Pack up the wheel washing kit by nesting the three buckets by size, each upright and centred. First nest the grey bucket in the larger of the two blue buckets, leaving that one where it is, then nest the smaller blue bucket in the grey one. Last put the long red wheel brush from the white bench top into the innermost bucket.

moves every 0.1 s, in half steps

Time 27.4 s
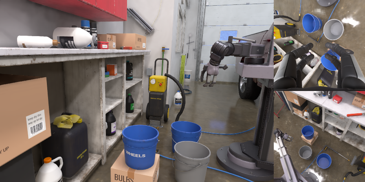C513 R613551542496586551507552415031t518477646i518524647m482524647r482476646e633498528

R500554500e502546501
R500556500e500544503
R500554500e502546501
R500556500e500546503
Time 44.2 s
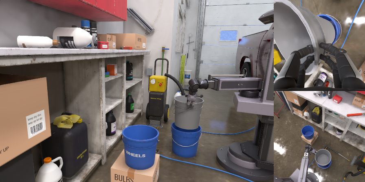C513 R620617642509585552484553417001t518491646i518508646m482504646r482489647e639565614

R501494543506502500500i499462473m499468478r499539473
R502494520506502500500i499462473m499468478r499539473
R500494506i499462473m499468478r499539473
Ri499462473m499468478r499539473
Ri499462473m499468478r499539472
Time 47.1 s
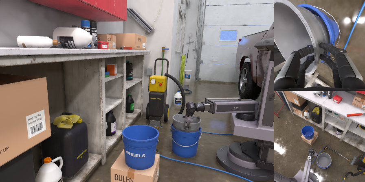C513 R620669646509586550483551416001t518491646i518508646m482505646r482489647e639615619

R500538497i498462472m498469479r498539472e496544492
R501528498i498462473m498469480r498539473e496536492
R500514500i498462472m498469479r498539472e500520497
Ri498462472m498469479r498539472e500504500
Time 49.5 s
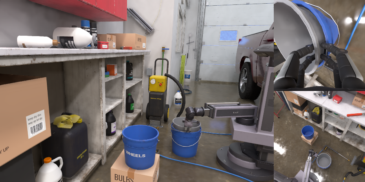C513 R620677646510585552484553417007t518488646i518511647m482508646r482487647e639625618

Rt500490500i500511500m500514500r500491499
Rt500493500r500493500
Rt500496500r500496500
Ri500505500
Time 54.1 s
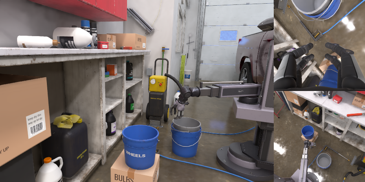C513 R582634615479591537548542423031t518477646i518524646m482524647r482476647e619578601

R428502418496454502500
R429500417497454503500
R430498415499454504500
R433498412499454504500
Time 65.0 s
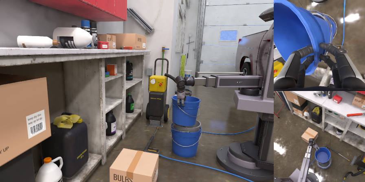C513 R603614643524588541455548424000t518491646i518508646m482504646r482489647e613560620

R514494561503528497500
R511494546503522497500
R509494533504516498500
R503494518
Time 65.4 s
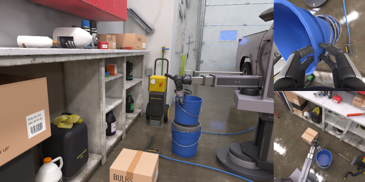C513 R606614653530588536443547433000t518491646i518508646m482504646r482489647e612560632

R500494506505502494500t501524486m499467477
hold
R500496500505500494500
hold
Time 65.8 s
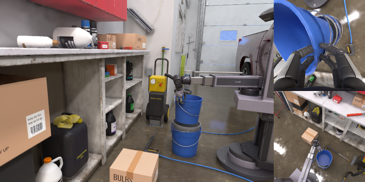C513 R606614654532587537443549434000t518491646i518508646m482504646r482489647e611561632

R500496497505500494500
R500494497
hold
hold
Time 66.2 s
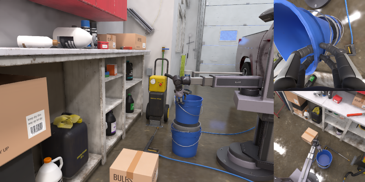C513 R606614654533586538444550435000t518491646i518508646m482504646r482489647e610561632

R500494500
R500496500
R500504500e496508499
R500516500504500495500e496522499
R500530500e496534499
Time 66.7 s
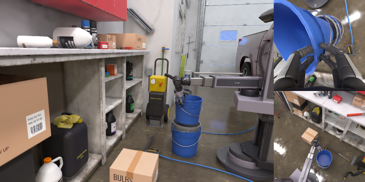C513 R606616654534586537444550434000t518491646i518508646m482504646r482489647e610563632

R500540500e498542499
R500548500e502546501
R498556499e503546503
R498554499e503544503
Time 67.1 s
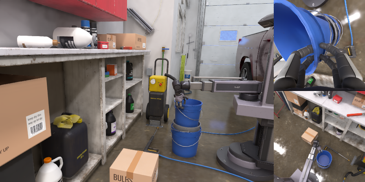C513 R606626654533587536443549434000t518491646i518508646m482504646r482489647e611573632

R501552498e500546500
R501552498e498544499
R500550500506498492500e498544499
R498548499i500462471m500467478r500539472e497544497
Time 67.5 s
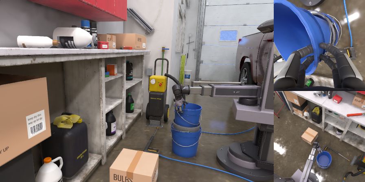C513 R606637654532588536443548433000t518491646i518508646m482504646r482489647e611583633

R498552499e497546497
R500548500e498544499
R500550500e498544499
R501550498e498546499
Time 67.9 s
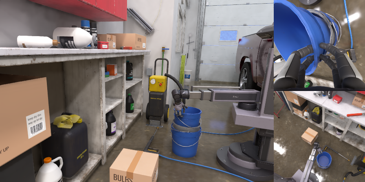C513 R606647654533587536444548433000t518491646i518507646m482504646r482489647e611593633

R498548499e498544496
R498550499e497546497
R500552500e498546499
R500548500e500546497
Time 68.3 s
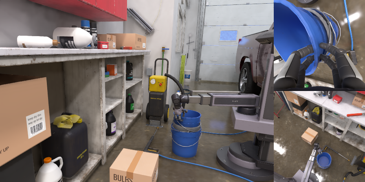C513 R606655654533587536444549433000t518491646i518507646m482504646r482489647e611603633

R500538500e494546492
R498524499507500495500e497530495
R498510499
hold
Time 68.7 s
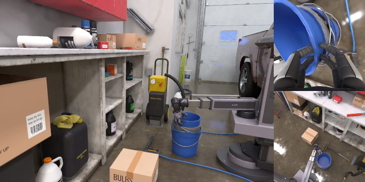C513 R606663654534586538444551434000t518491646i518507646m482504646r482489647e610610632

hold
R500498500498500499500t500521489i500467477m500472483r500535478
Rt500509496i500484492m500488494r500516493
Rt500499500i500501500m500501500r500500501
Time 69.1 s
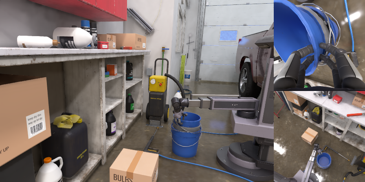C513 R606663654533587537443549434000t518491646i518507646m482503646r482489647e611609632

Rt500499500r500499500
R500498500t500498500i500502500m500502500r500499500
Rt500498500i500502500m500502500r500498499
Rt500496500i500505500m500505500r500496499
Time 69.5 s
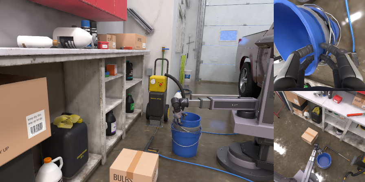C513 R606663654534586537444550434005t518489646i518509646m482505646r482487648e610610632

Rt500490500i500512500m500517500r500490499
Rm500515500r500492499
Rr500495500
hold
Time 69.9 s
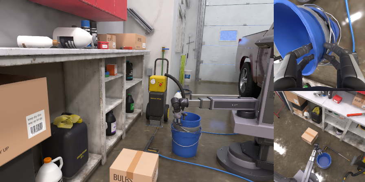C513 R606663654534586537444551434026t518479646i518520646m482520646r482478646e610610632

hold
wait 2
R500498500
R500494500
R500488500e502488501
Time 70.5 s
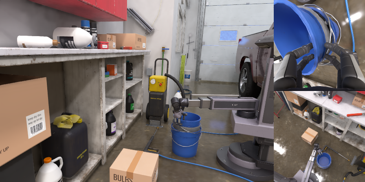C513 R606662654534586537444551434027t518478646i518521646m482522646r482478647e610609632

R500482500e500480500
R500474500e500472500
R500466500e500466500
R500458500e500460500
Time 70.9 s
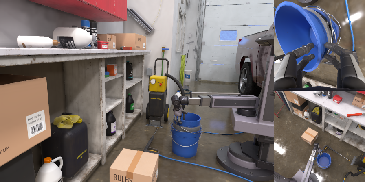C513 R606657654534586537444551434027t518478646i518521646m482522646r482478647e610604632

R500452500e500456497
R500446500e498454496
R500442500e495454493
R500444500499500502500e497456497
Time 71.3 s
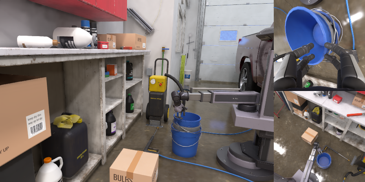C513 R606648654535586538445551434027t518478646i518521646m482522646r482478647e610594631

R500444500e498454499
R500446500e500454500
R500444500e500454500
R500446500e500456500
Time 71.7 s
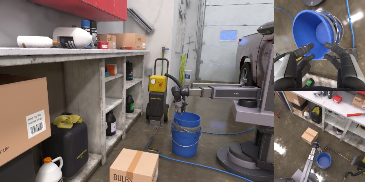C513 R606638654535585539445552435027t518478646i518521646m482522646r482478647e610584631

R500446500e500454500
R500448500e500456500
R500446500e500456500
R500446500e500456500
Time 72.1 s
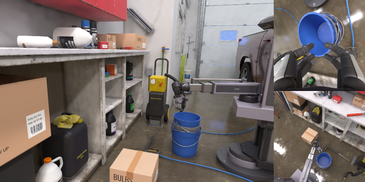C513 R606628654535586538445552435027t518478646i518521646m482522646r482478647e610574631

R500444500e498454499
R502444501e500454500
R500444500e500456500
R500448500e500456500
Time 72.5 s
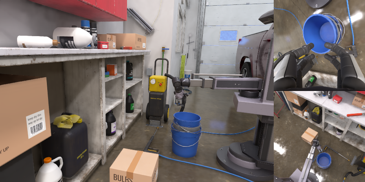C513 R606618654535585539445552435027t518478646i518521646m482522646r482478647e610564631

R500446500e500454500
R500446500e500454500
R500446500e498456499
R500446500e500456500
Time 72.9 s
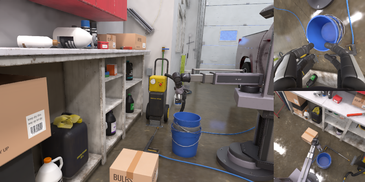C513 R606606654535585539445552435027t518478646i518521646m482522646r482478647e610554631

R500448500e500456500
R500446500e498456499
R500446500e500456500
R500446500e498454499
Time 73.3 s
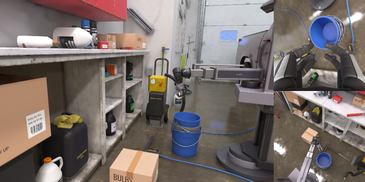C513 R606596654535585539445552435027t518478646i518521646m482522646r482478647e610544631

R500446500e500456500
R500446500e500454500
R500446500e500456500
R500448500e500456500
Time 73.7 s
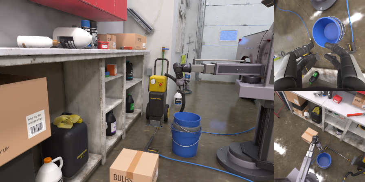C513 R606587654535585539445552435027t518478646i518521646m482522646r482478647e610534631

R500444500e500454500
R500446500e500456500
R500450500e502456501
R500458500e505456504
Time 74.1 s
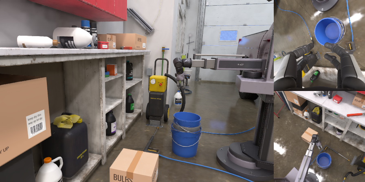C513 R606578654535585538445552435027t518478646i518521646m482522646r482478647e610524631

R500466500e505462504
R500476500e502474501
R500486500e500486500
hold
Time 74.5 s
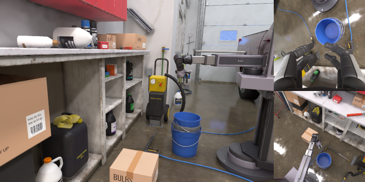C513 R606571654534586537444550434027t518478646i518521646m482522646r482478647e610518632

hold
hold
hold
R500498500
R500494500
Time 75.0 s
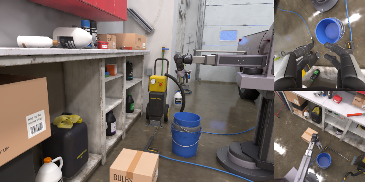C513 R606571654534586537444550434027t518478646i518521646m482522646r482478647e610518632

R500488500e500488500
R500482500e500482500
R500474500e500474500
R500466500e500466500
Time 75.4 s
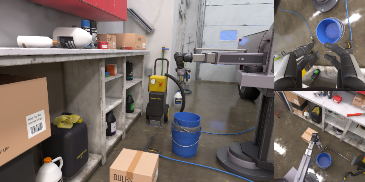C513 R606566654534586537444550434027t518478646i518521646m482522646r482478647e610514632

R500460500e500460500
R500454500e498458499
R500448500e497456497
R500442500e494456495
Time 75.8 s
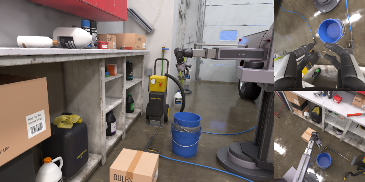C513 R606558654534586538444551434027t518478646i518521646m482522646r482478647e610505632

R500444500e495454496
R500444500e498454499
R500444500e498454499
R500448500e500456500
